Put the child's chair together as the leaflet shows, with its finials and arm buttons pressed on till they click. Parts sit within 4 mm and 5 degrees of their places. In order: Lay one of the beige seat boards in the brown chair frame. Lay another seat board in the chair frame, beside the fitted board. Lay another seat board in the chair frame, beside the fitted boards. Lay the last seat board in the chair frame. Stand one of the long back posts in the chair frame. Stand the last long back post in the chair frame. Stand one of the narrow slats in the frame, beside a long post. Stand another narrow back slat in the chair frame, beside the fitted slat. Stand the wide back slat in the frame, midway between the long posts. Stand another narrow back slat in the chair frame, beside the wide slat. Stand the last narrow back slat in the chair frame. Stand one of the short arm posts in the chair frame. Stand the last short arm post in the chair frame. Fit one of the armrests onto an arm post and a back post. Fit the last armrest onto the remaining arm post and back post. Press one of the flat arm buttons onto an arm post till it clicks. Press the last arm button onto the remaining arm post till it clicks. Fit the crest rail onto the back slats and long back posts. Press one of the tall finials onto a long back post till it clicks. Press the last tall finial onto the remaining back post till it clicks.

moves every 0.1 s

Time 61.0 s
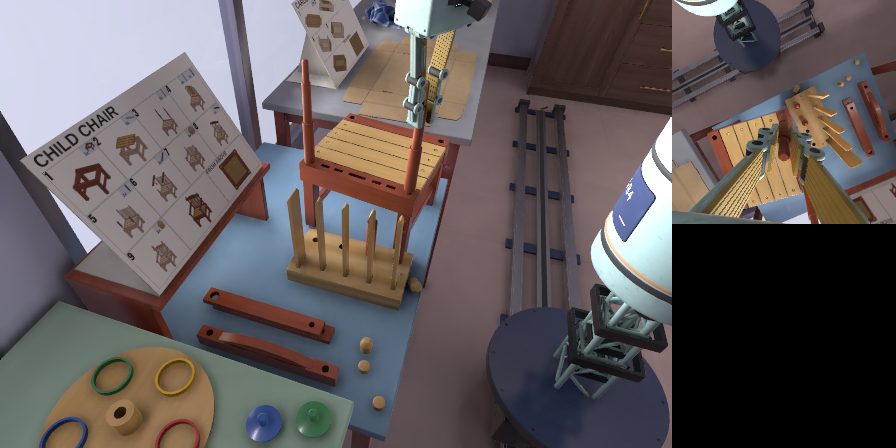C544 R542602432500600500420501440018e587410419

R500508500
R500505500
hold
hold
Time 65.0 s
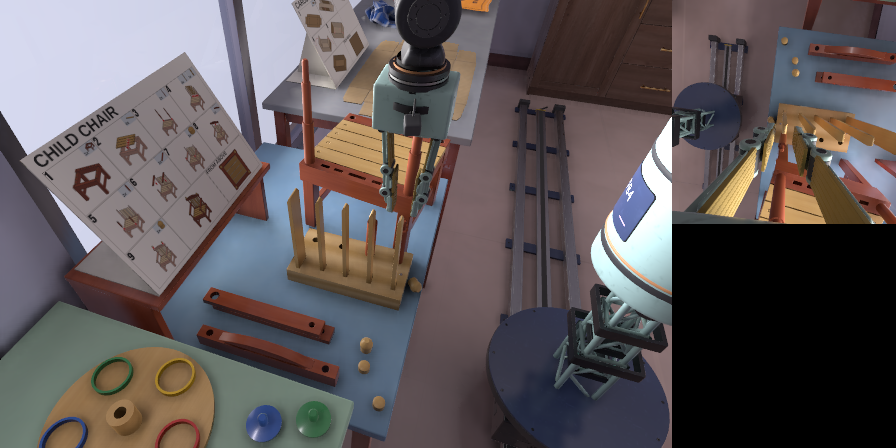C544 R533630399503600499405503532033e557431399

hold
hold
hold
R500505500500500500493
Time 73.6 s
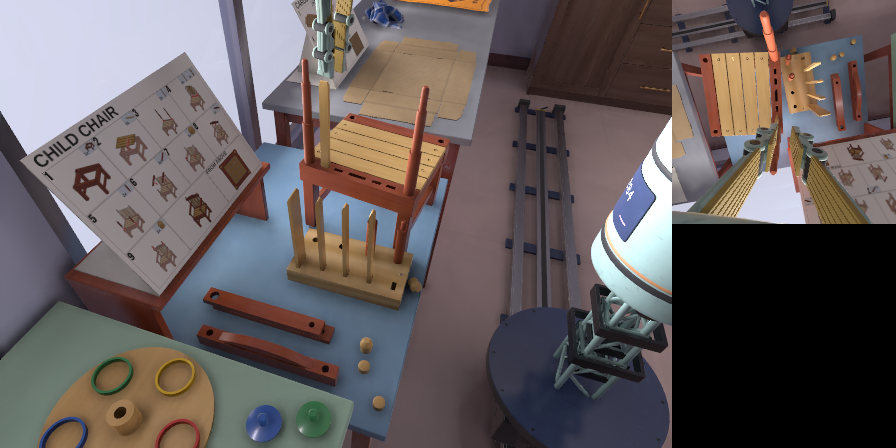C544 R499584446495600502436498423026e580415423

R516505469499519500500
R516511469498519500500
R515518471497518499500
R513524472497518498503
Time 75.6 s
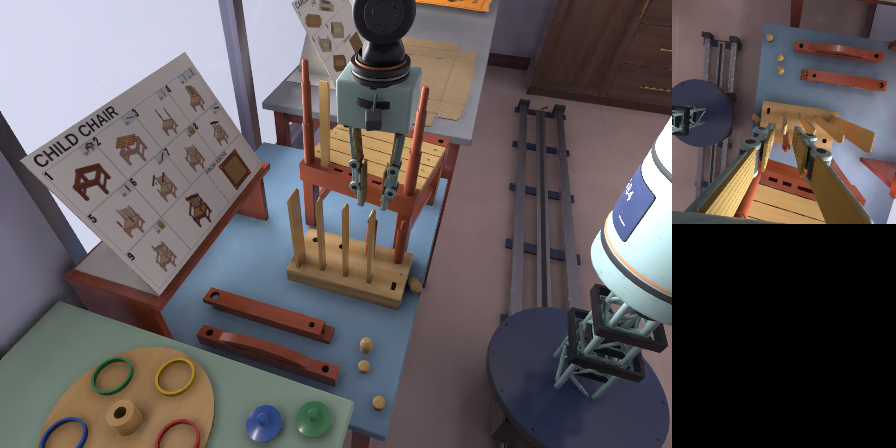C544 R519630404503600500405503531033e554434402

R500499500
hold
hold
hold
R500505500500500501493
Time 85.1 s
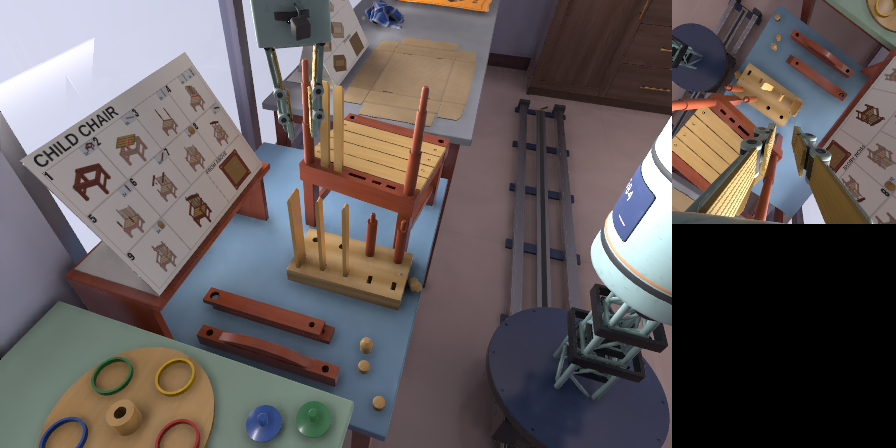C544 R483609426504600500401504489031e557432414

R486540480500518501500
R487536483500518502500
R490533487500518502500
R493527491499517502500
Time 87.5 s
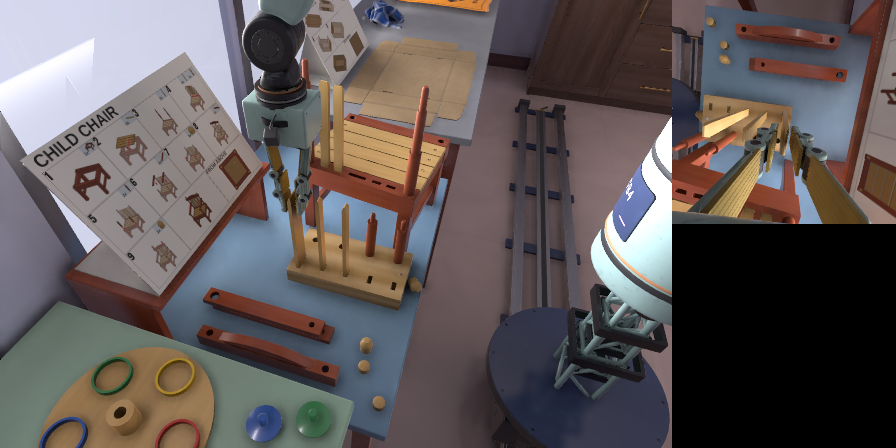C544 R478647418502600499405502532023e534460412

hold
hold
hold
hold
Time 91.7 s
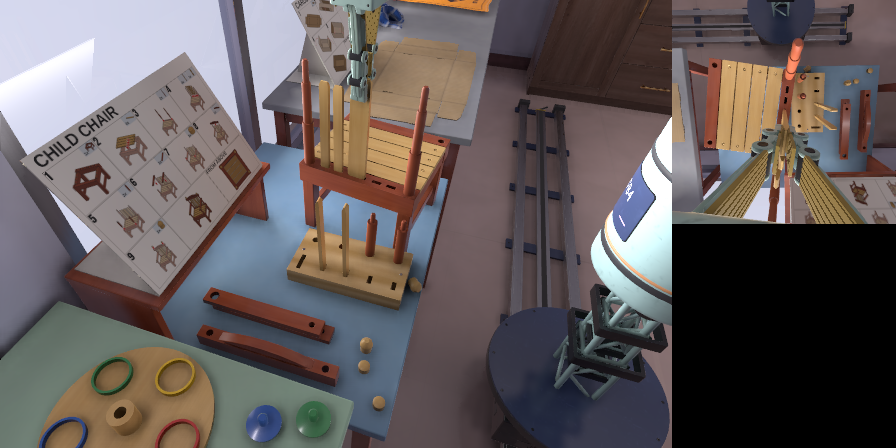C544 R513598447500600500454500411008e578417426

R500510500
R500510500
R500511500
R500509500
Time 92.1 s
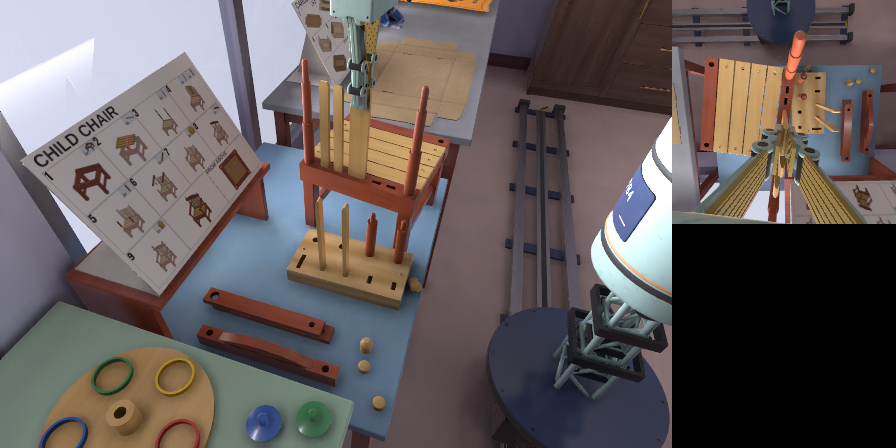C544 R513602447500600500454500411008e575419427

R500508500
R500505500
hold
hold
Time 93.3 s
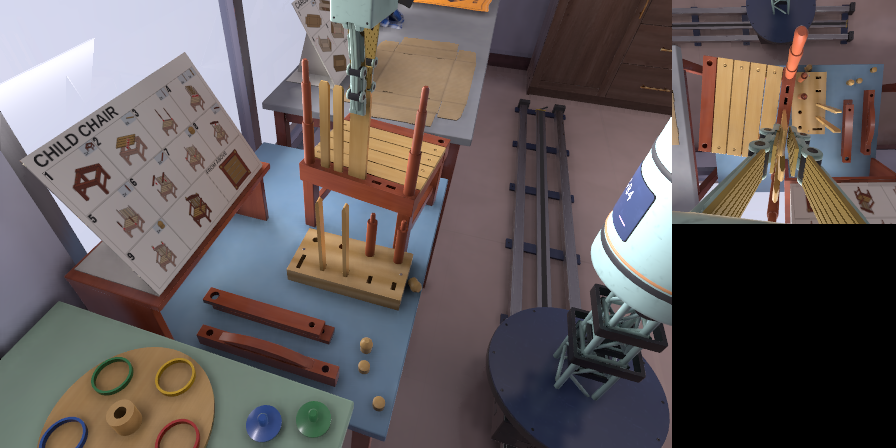C544 R513604447500600500454500411014e574420427

hold
hold
R500492500500500500503
R500483500500500500509
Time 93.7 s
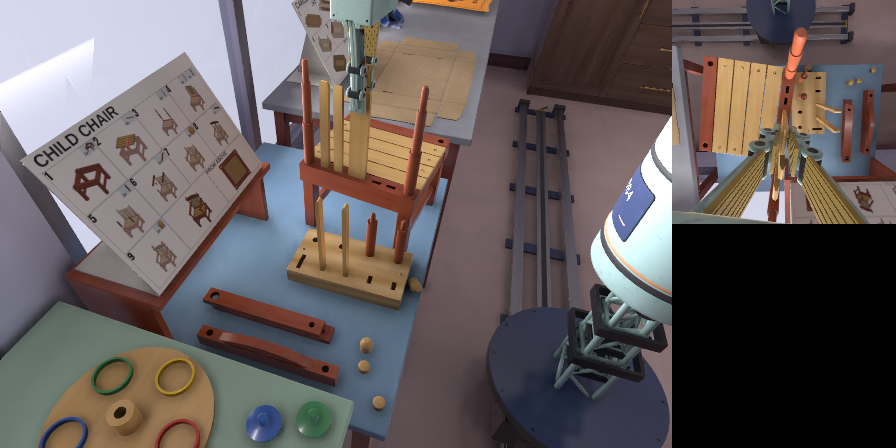C544 R513602447500600500454500411015e575420427

R500471500
R500465499500502500505
R498467492500508499500
R497475483500514499500
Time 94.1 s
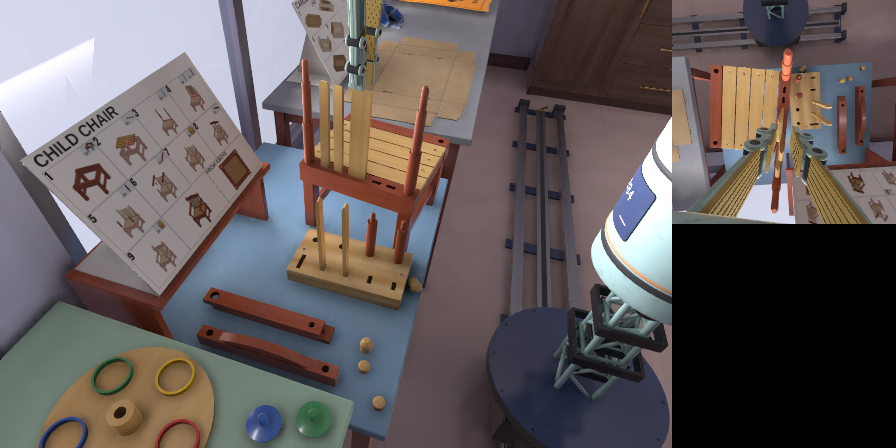C544 R513588444500600500447500415024e583413423

R494489476500517499500
R495498472500518499503
R494508471500519499500
R494515472499518500500
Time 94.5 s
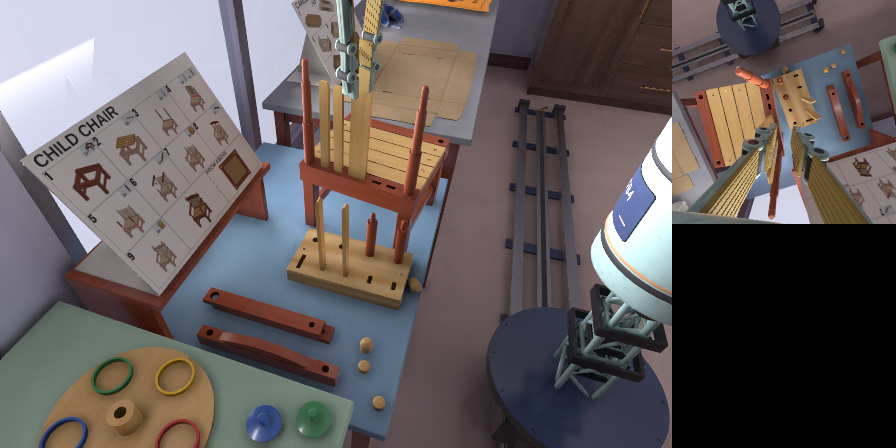C544 R510588432501600501426501433027e583412416

R494522473499518500500
R495526474499518500503
R495531476500518500500
R496534478500518500500
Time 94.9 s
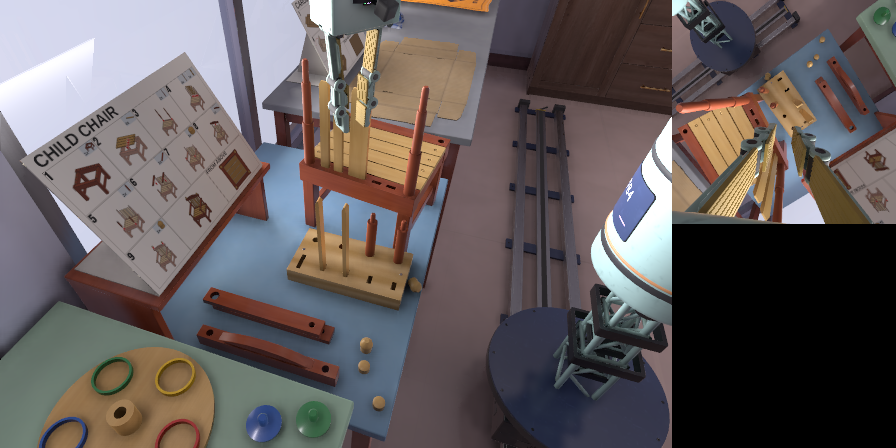C544 R508601422502600501410502456030e574418411

R495534479499518500500
R495533480499518501500
R496531483499518501500
R497529485499518501500
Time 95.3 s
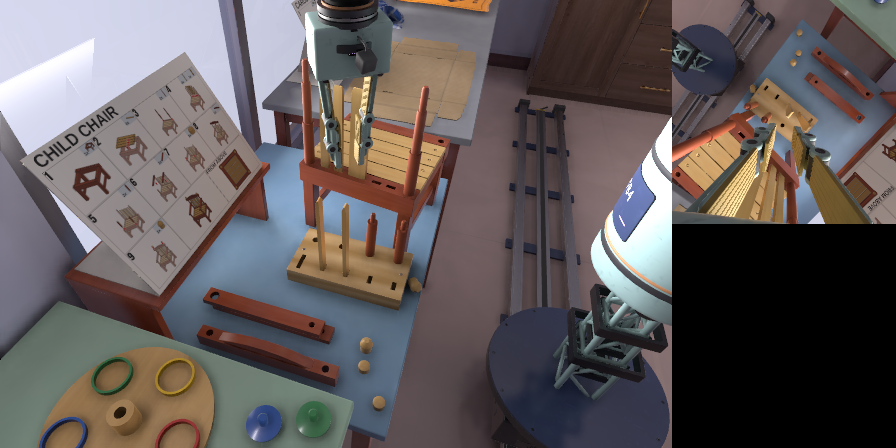C544 R506615414503600501402503482030e562426407

R497525489499518501500
R498522491500518501503
R498519493500518501500
R500518493499517500500
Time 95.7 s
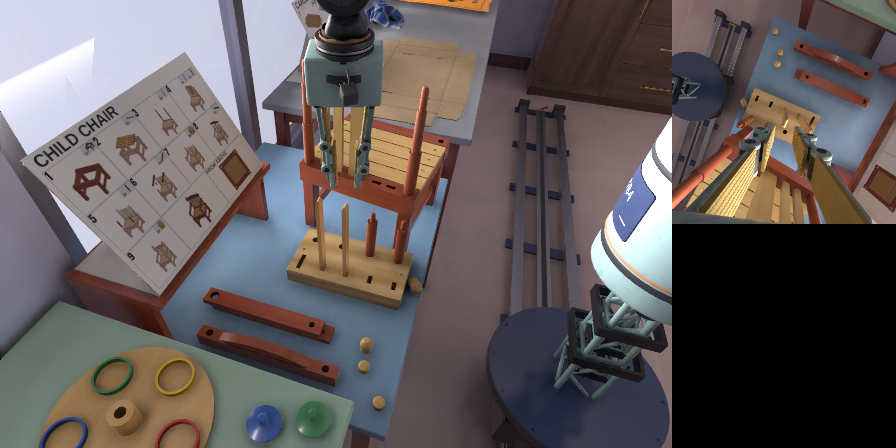C544 R505624410503600500401503510033e555433406

R499516496499516500500
R499514498500515500500
R500510499500512500500
R501506499500508501500
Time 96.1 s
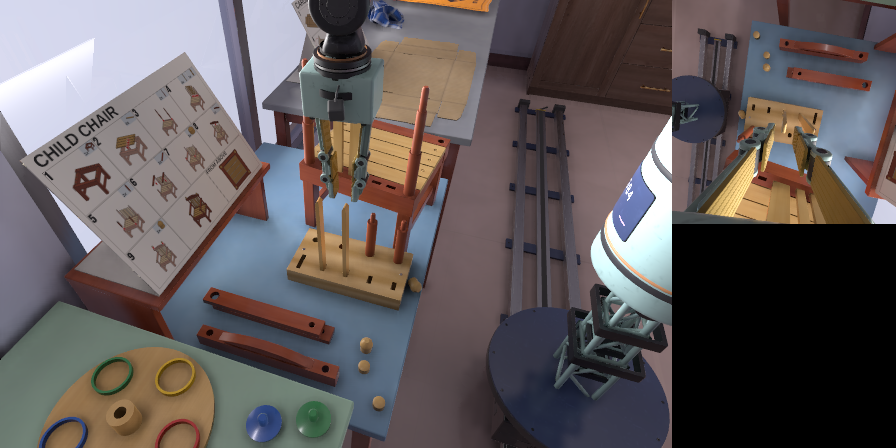C544 R505630409503600499405503530033e551437405

R501503500
hold
hold
hold
R500505500500500500493
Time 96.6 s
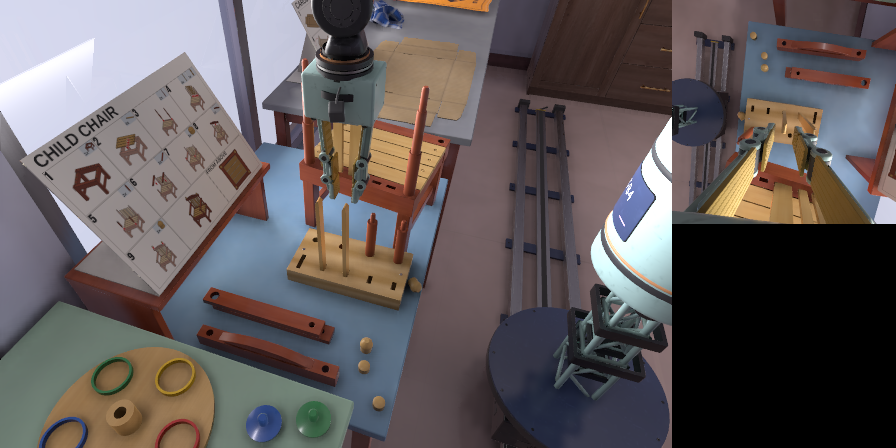C544 R505630409502600499405502531033e551438406

R500512499500500500490
R500521499
R500526499
R500527500
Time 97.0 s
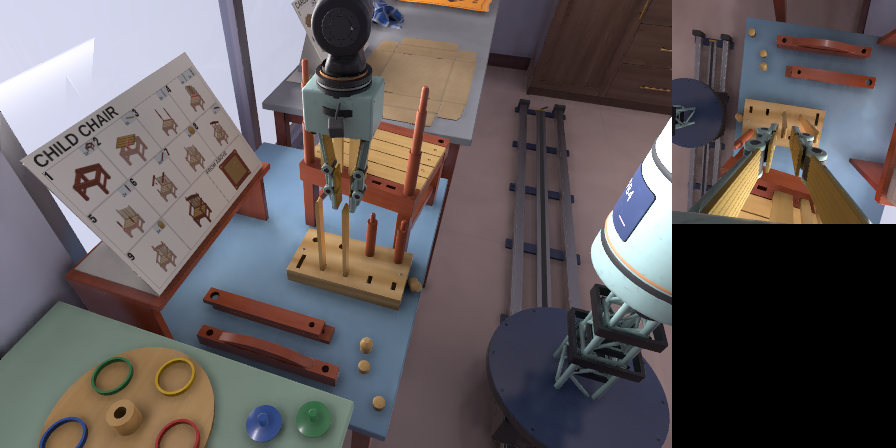C544 R505637409503600499405503531023e545444406

R501524500
R501518500
R501513500
R500506500
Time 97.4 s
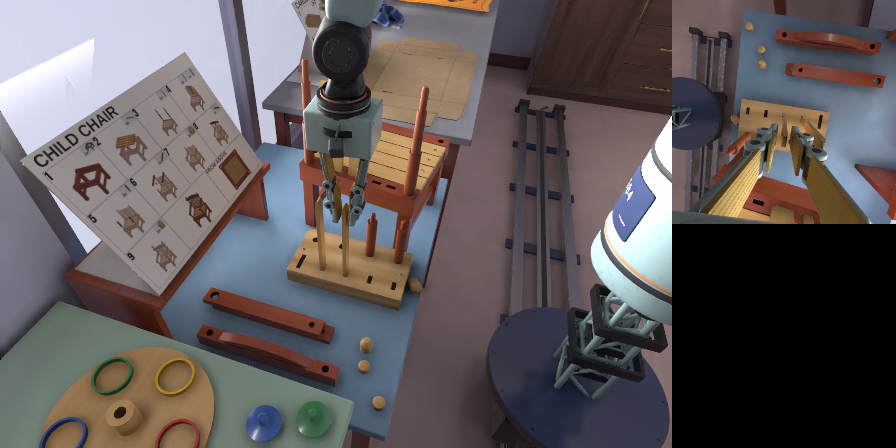C544 R505646409503600499405503531023e540450406

hold
hold
R501500500500501500477
hold
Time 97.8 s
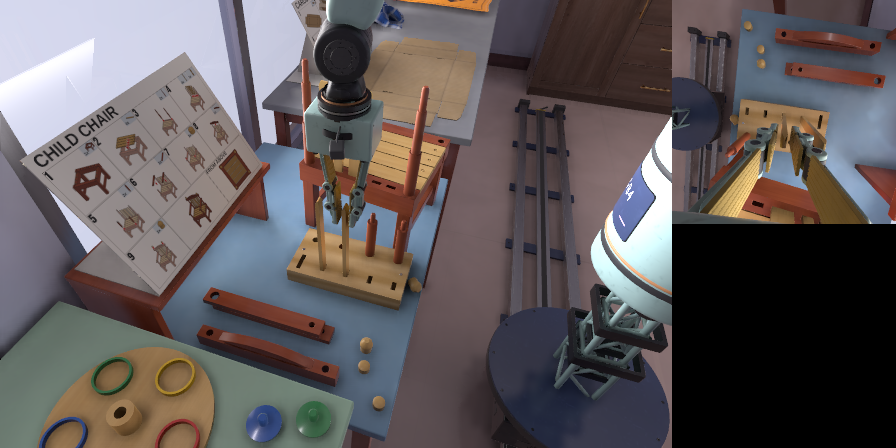C544 R505647409502600499405502532022e540450406

R500500500
hold
hold
hold
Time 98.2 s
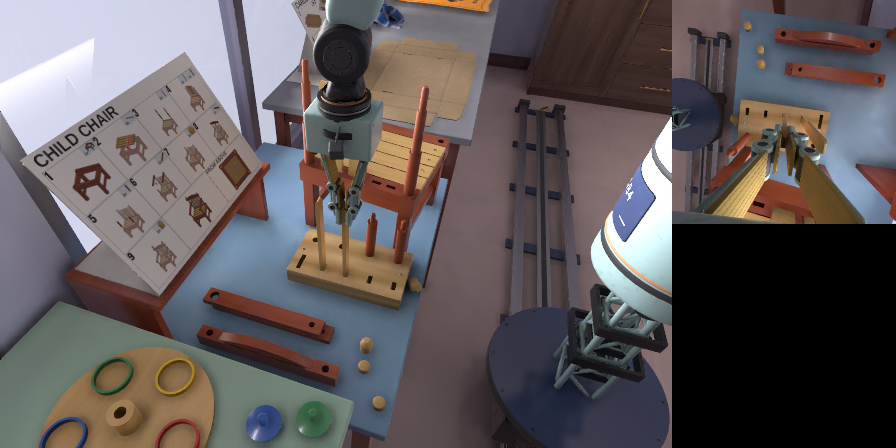C544 R505647409503600499405503532008e540450406

hold
hold
R500492500
R500484500
R500478500500499501500
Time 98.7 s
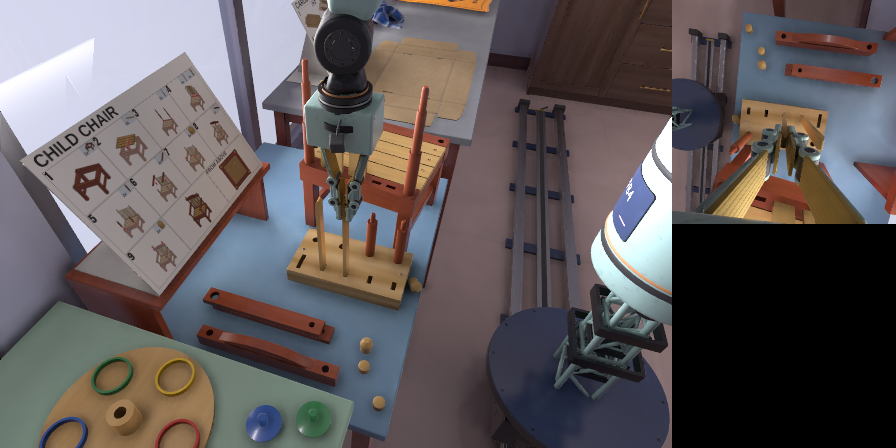C544 R505643409502600499405502532008e542448406

R500476500500498500500
R501475502500493500500
R502474504500487500500
R505472506500484500500
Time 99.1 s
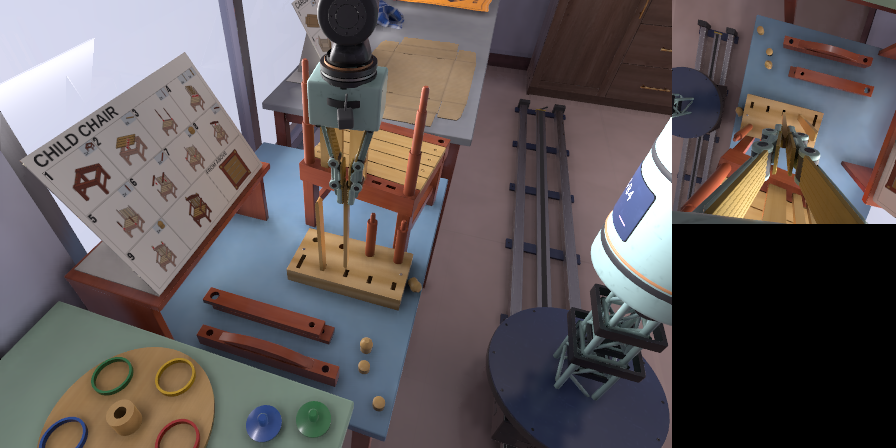C544 R506632410501600500402501518008e549439406

R507468508500483499500
R509465510500482499500
R510463512500481499500
R511462513500481499500
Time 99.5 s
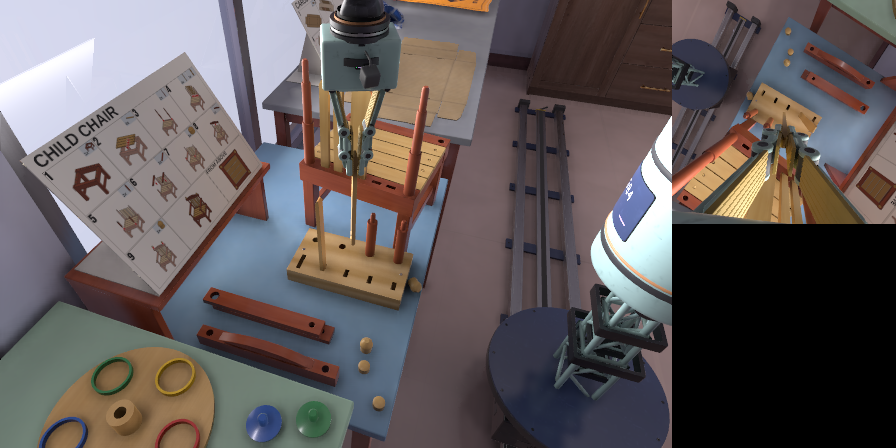C544 R510616414500600500400500491008e561428408

R511462514500482499500
R511463515500482499500
R512464517501482499500
R512466519501482499500
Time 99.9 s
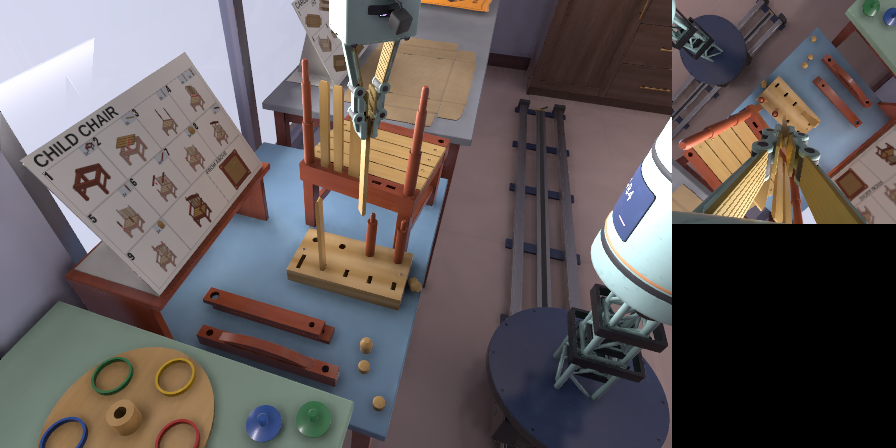C544 R515600421500600500407500464008e575416411

R512469520500482499500
R512474521500482499500
R511479522500482499500
R510486523501482499500
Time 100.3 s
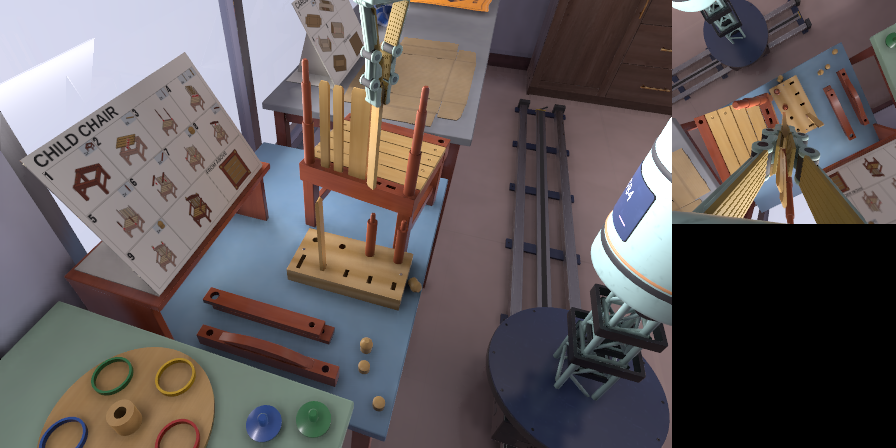C544 R520589430500600499420499440008e586409415

R509493523501482499500
R508500521501482500500
R506505519501482500500
R505508514501483500500
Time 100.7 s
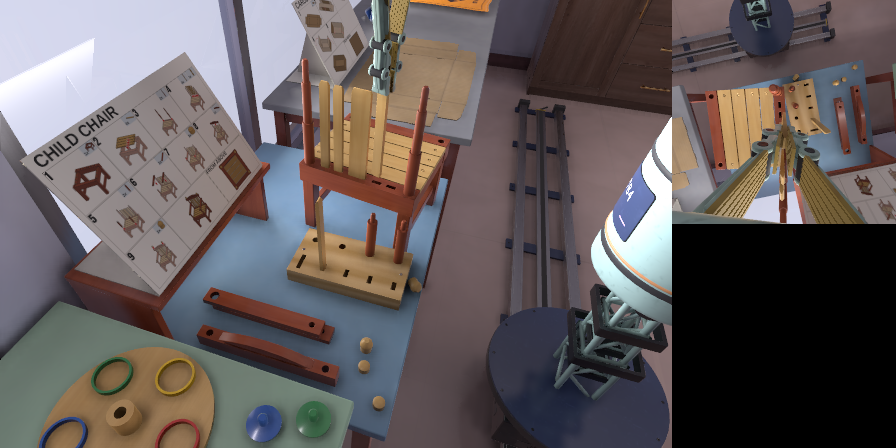C544 R523590439500600499440499420008e589408419

R503511510501484500500
R502509505501488500500
R501506502500492500500
hold
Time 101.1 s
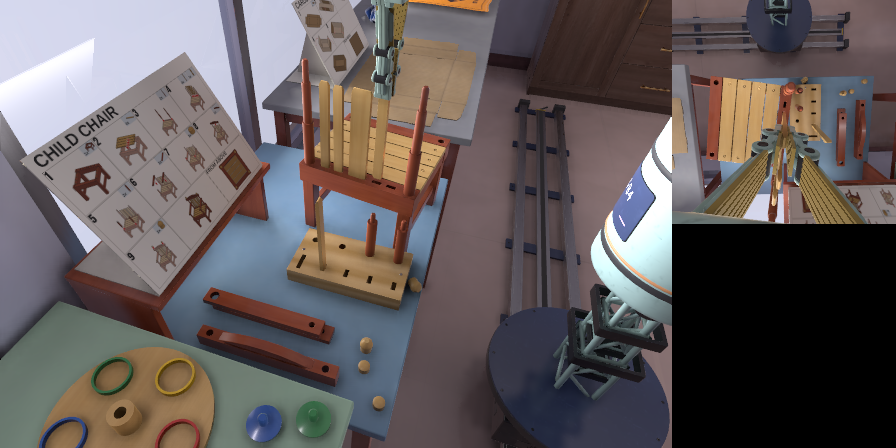C544 R524593441500600499454500411008e587410422

hold
hold
R500504500501500500500
R500508500
R499510500
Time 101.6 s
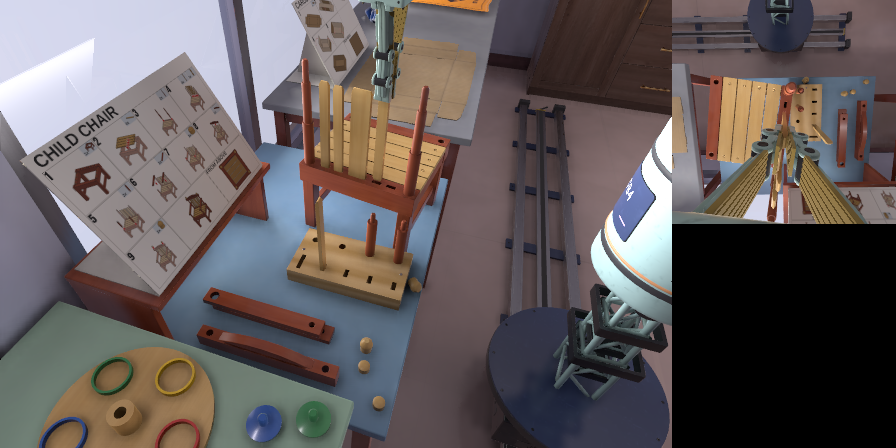C544 R524595441500600500454500411008e585411422

R499510500
R500510500
R500510500
R500509500
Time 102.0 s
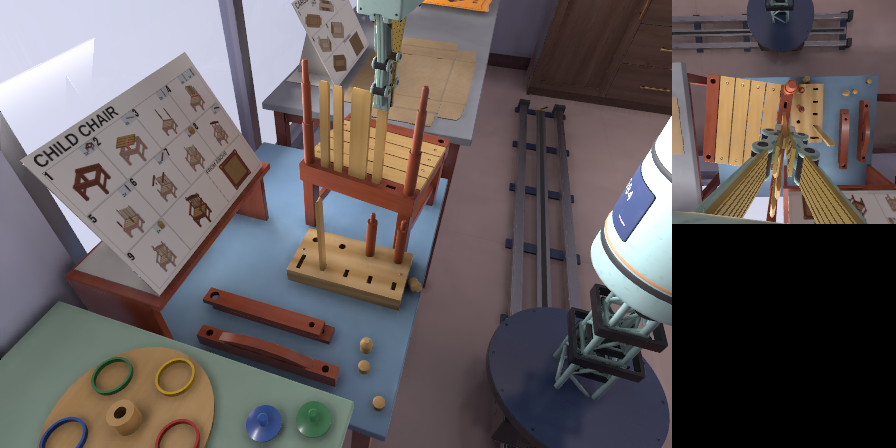C544 R524599441500600500454500411008e582413423

R500510500
R500510500
R500509500
R500506500
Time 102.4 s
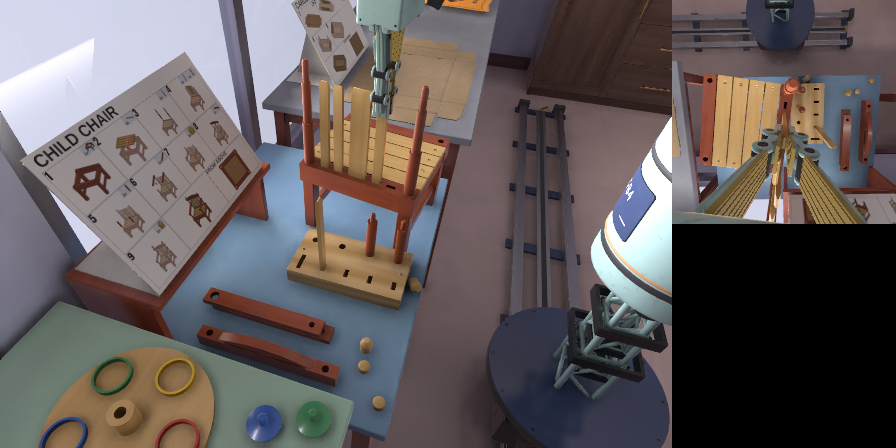C544 R524603441500600500454500411008e579416424

hold
hold
hold
R500501500500500500510
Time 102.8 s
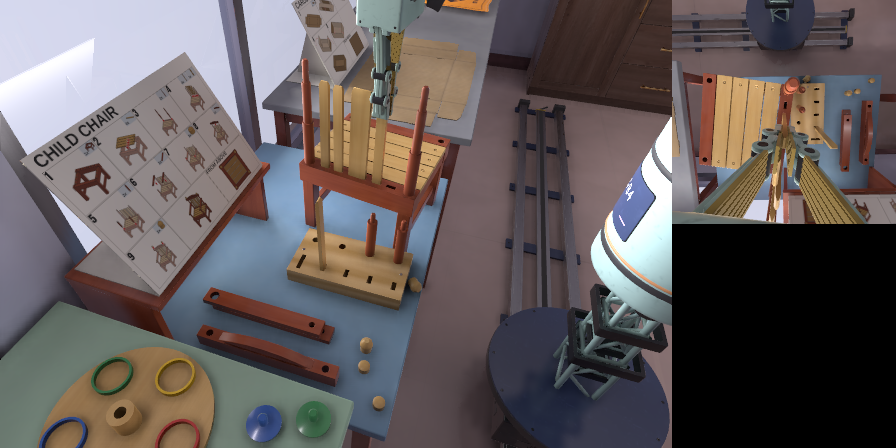C544 R524604441500600500454500411008e579416424

R500501500500500500507
hold
hold
hold
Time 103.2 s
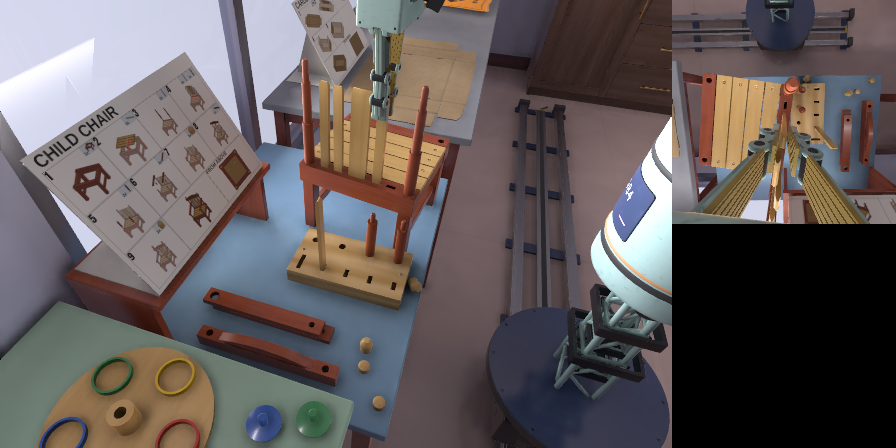C544 R524604441500600500454500411015e578416424

hold
hold
R500492500
R500483500500500501509
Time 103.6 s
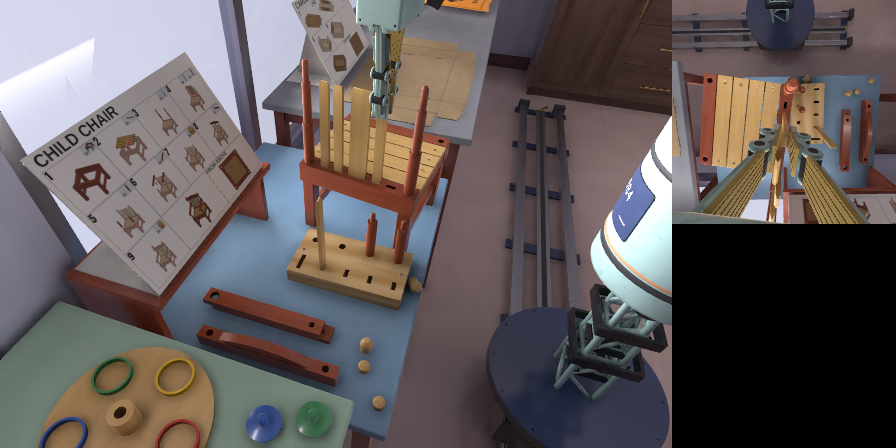C544 R524602441500600500454500411015e579415424

R501471500
R500465499500501500500
R493468495500508499500
R486476490500514499500
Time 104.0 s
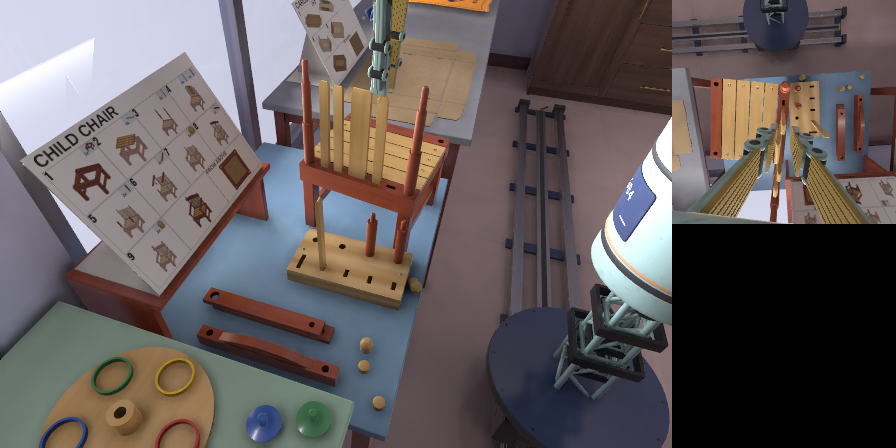C544 R522588439499600501447500415024e589408420

R480488485500517498500
R477496482500518499503
R476506481500519500500
R477513481499519500500
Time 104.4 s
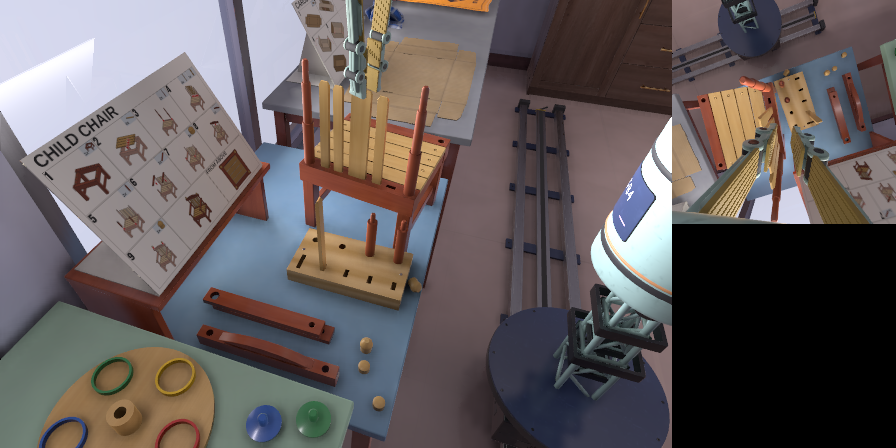C544 R513588432501600501426502433027e585410415

R478518482499518500500
R480522483500518500503
R482526485500518501500
R483528486500518501500
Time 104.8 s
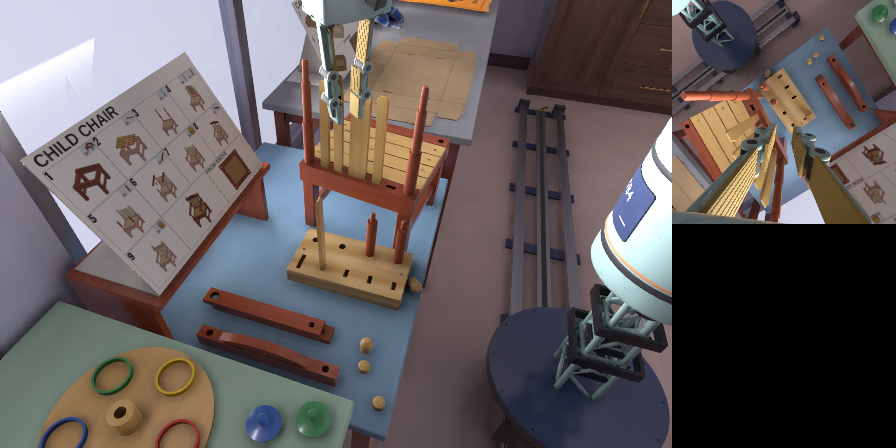C544 R504597425502600501410503456030e574418412

R483529487499518501500
R484530486499518501500
R486530487500518501500
R486530487500518502500
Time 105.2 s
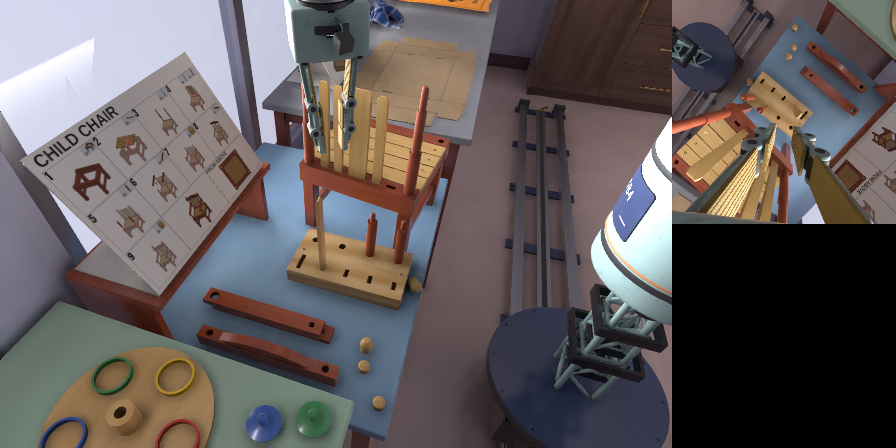C544 R497610419503600501402503482030e562427410

R486529489500517502500
R489527490500518501500
R490526491499518501500
R491524492499517501500
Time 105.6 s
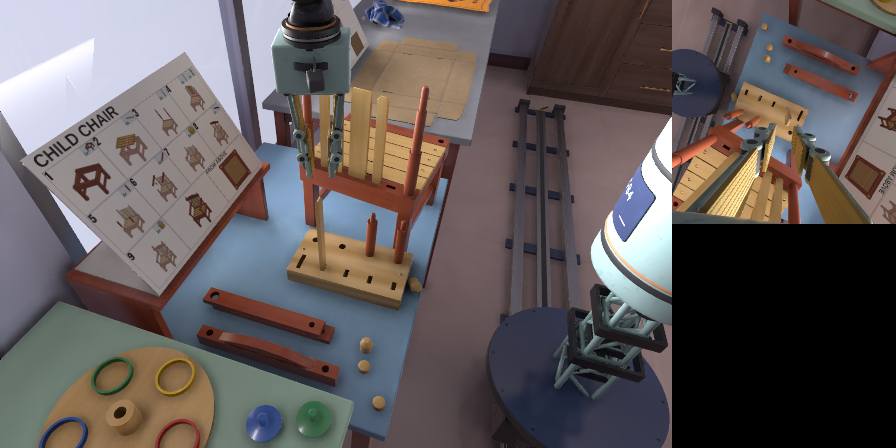C544 R493622415503600500400503509030e552436409

R494522495500517501500
R496519496500516501500
R498514498500512501500
R500509499499507501500
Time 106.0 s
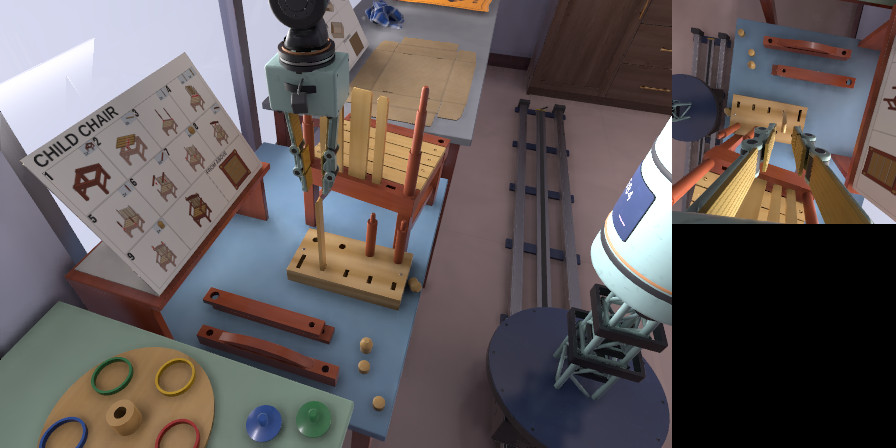C544 R491629413503600499405503530030e547442408

R501504500499503501500
R500501501
R500500500
hold
R500501500500500500496
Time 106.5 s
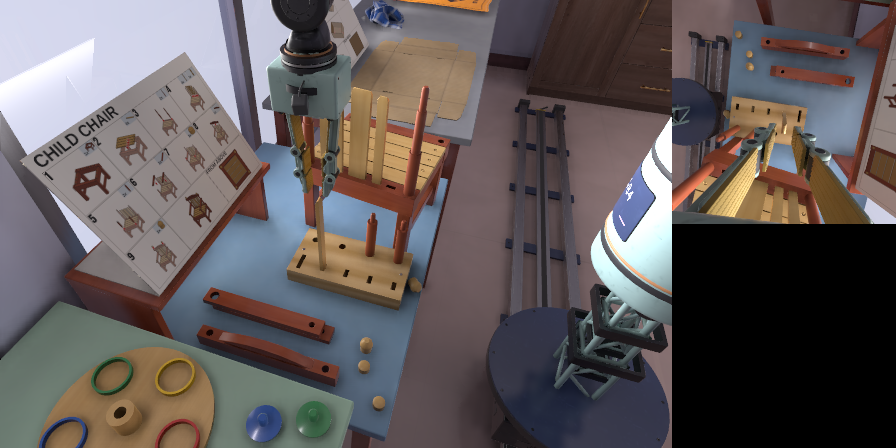C544 R491630414503600498405503531030e546443409

R500505500
R501511500501500500493
R501520500
R501526499500500501500
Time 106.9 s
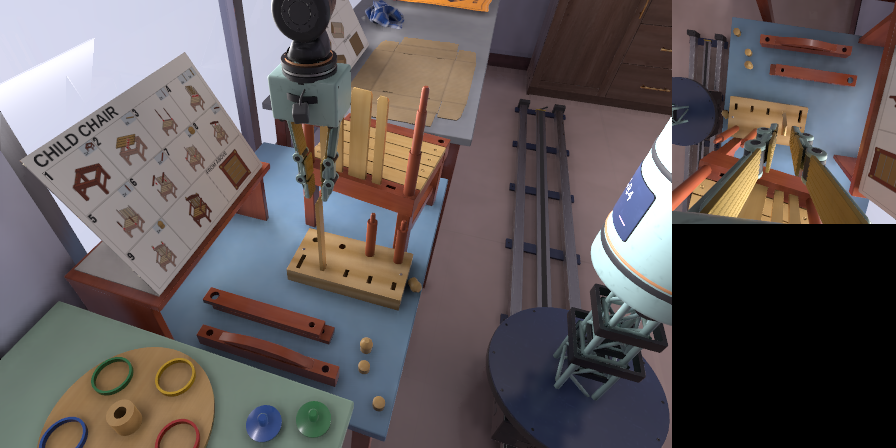C544 R491635413503600499405503531023e544446409

R500528500
R501525500
R501518500
R500513500
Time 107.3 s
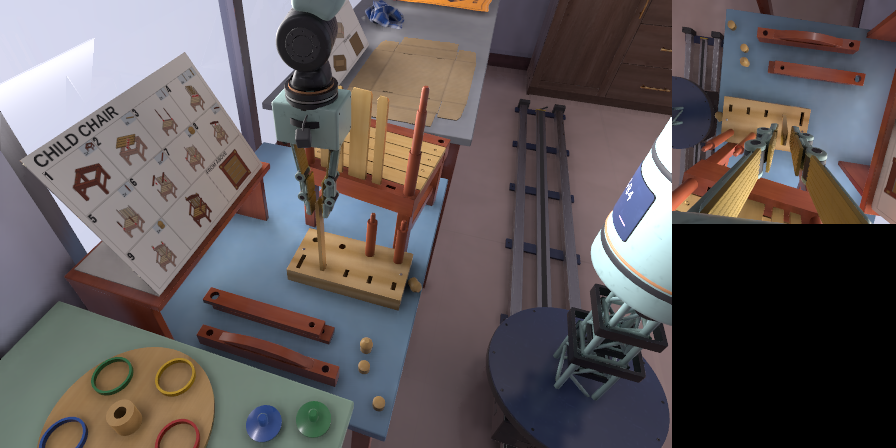C544 R492645413503600499405503531023e538454409

R500506500
hold
hold
R500499499500500500477
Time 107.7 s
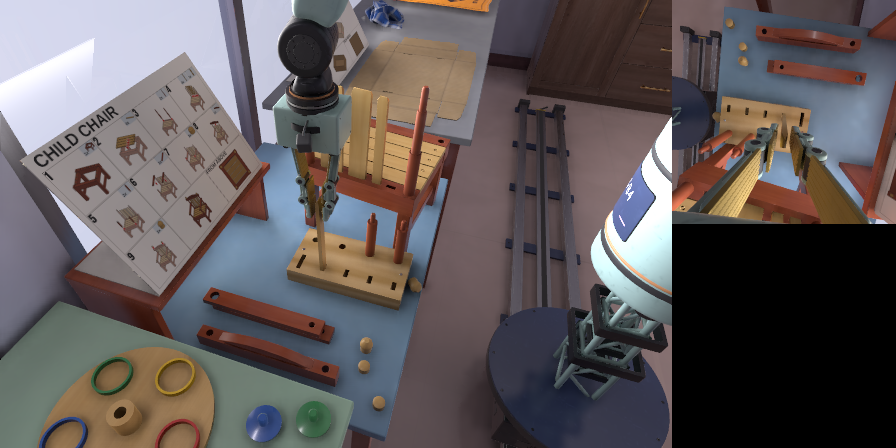C544 R492647413502600499405502531023e537455409

R500500500
hold
hold
hold
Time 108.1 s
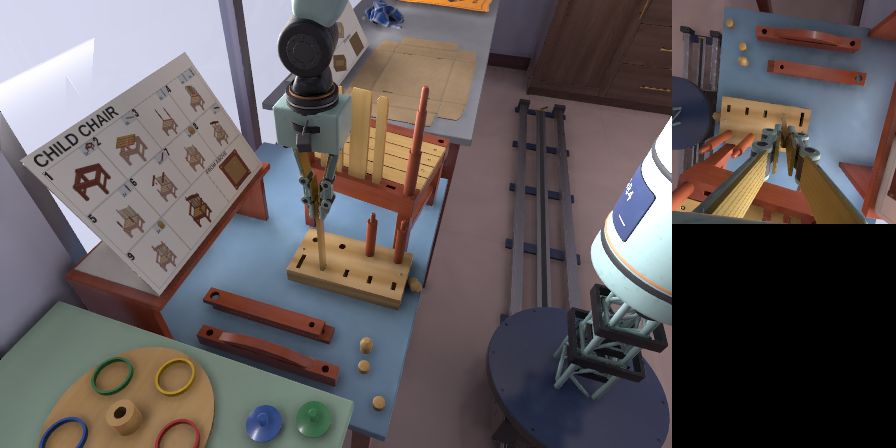C544 R492647413502600499405502531008e537455409

hold
hold
hold
R500492500
R500484500
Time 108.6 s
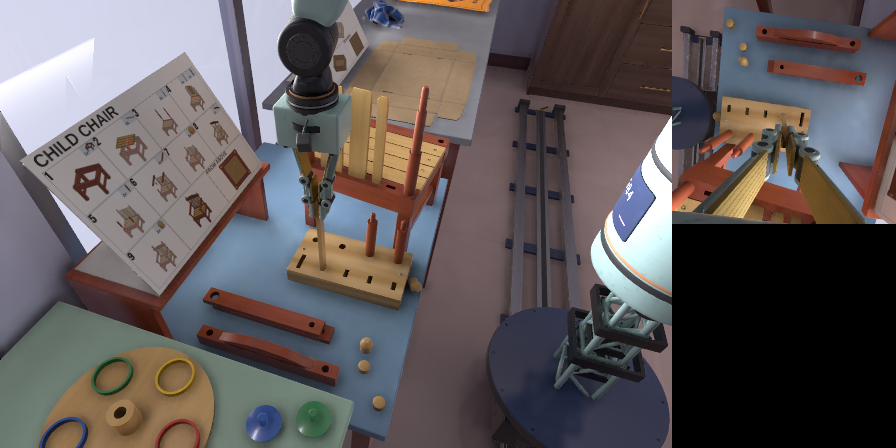C544 R492646413502600499405502531008e538454409

R500477500
R500476500500498500500
R501478501500493500500
R502480502500487500500
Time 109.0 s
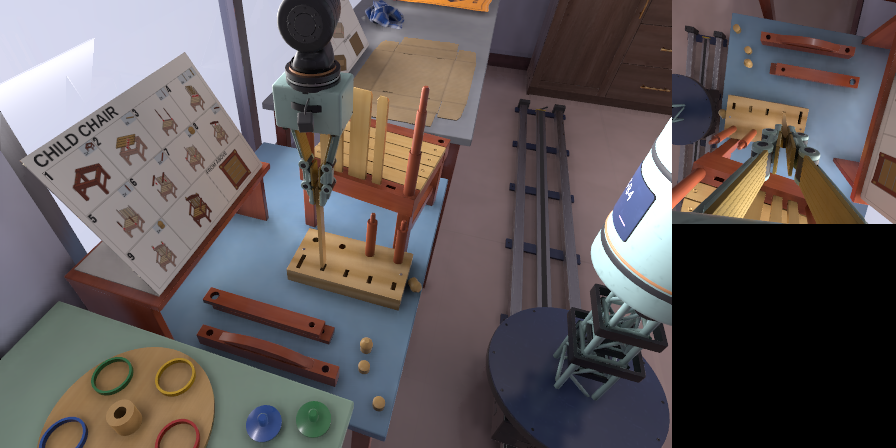C544 R492636413501600499404501527008e544446409

R505480502500483499500
R509478502500482499500
R513473502500482500500
R516469501500482500500
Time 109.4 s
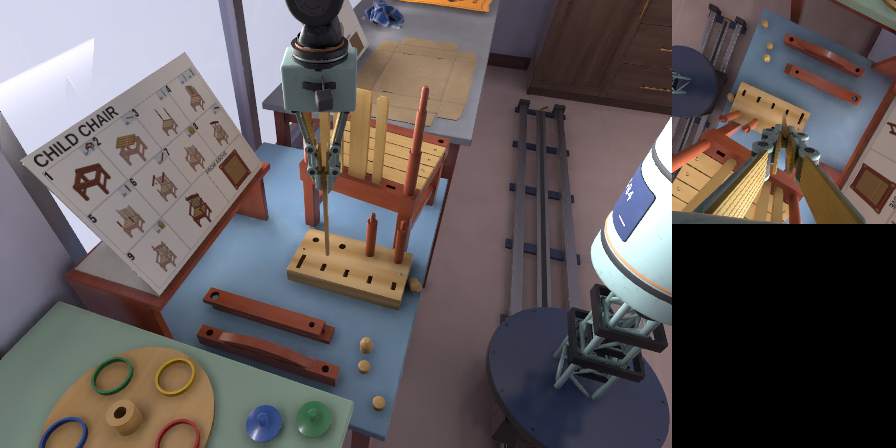C544 R495627414501600499400501500008e551438409

R518464499500482499500
R519462498500481499500
R519461500500481499500
R520462502500481499500
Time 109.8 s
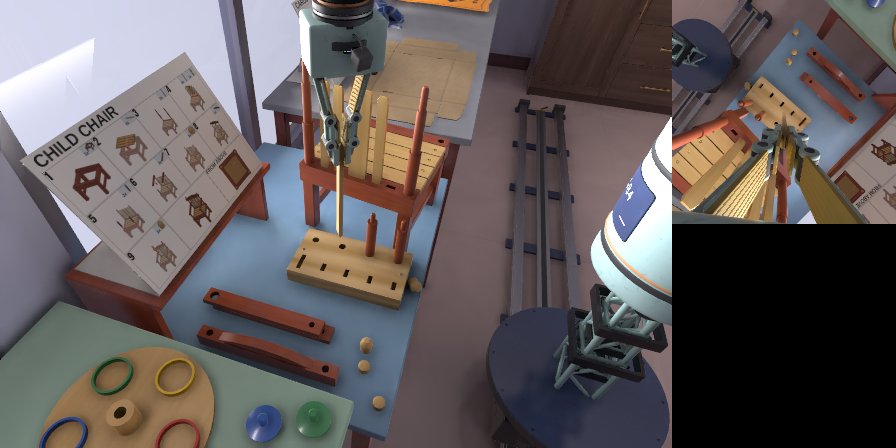C544 R503610414499600500404499472008e564425407

R521465504500482498500
R521468507500482498500
R523472510500482498500
R523476514500482499500
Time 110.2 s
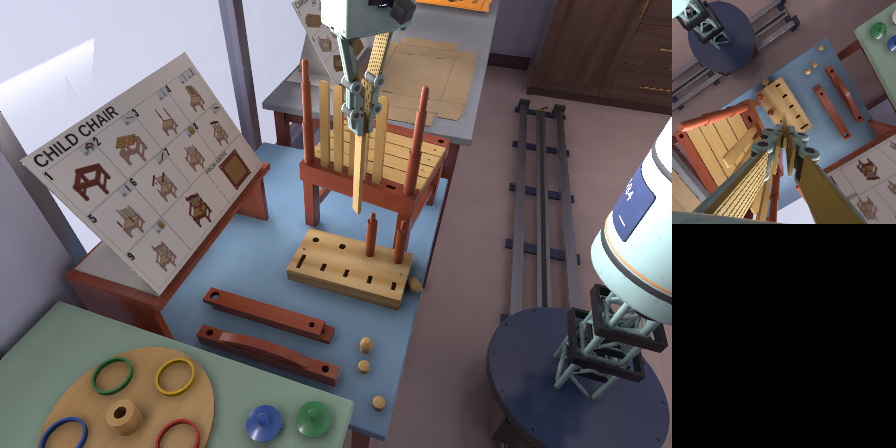C544 R513596417499600500415500447008e578414408

R523481517500481499500
R523486520500481498500
R524492524500482498500
R524497526500482499500
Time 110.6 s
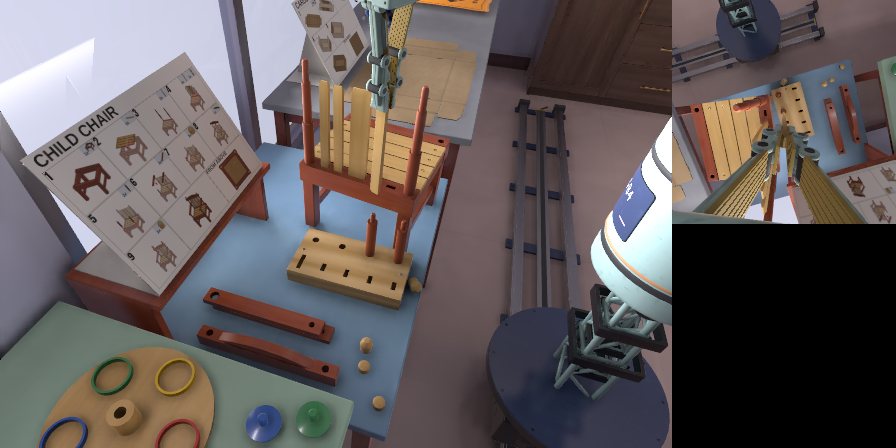C544 R523590425500600499434499425008e588408413

R522503526501484499500
R518506523501486499500
R512508517501490499500
R508508512501493499500
